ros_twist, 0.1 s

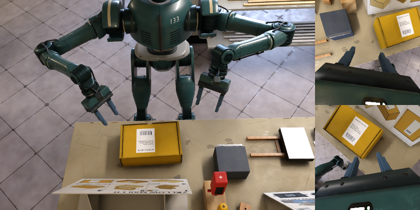R 490 -207 169, 31 39 -87, 78 -62 0, 52. L 456 181 189, 45 -23 -86, -46 -89 0, 70. Base. Camera 1124 22 1090, -60 -3 -80, 0 100 -4

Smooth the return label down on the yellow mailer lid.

right_twist: {linear: {x: -0.023, y: -0.167, z: 0.045}, angular: {x: 0.00, y: -0.01, z: -0.67}}
right_gripper: {position: 0.059}
left_twist: {linear: {x: 0.000, y: 0.000, z: 0.000}, angular: {x: 0.00, y: 0.00, z: 0.00}}
left_gripper: {position: 0.070}
cmd_vel: {linear: {x: 0.000, y: 0.000}, angular: {z: 0.00}}
